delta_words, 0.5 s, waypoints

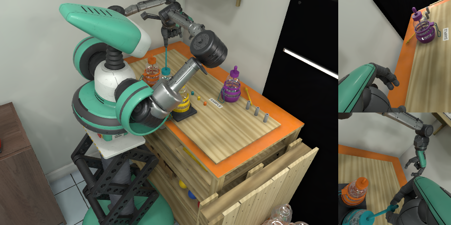R -2 644 1223, 0 100 2, 8 -2 100, 4, tips 15 33 124, 16 59 126, 6 44 66, -10 42 58, -22 41 53. L 110 753 1521, 0 100 0, -97 0 26, 40, tips 15 -19 124, 23 -74 125, 6 -74 125, -10 -40 66, -21 -39 59. Base. Camera 1848, 1 66 75, 100 -2 0

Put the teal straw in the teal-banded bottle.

R down 76 close 4t501507498i501493498m500500500r500500500l501500499 L right 0 open 1t500500500i500499500m500500500r499500500l500499500 B500500500
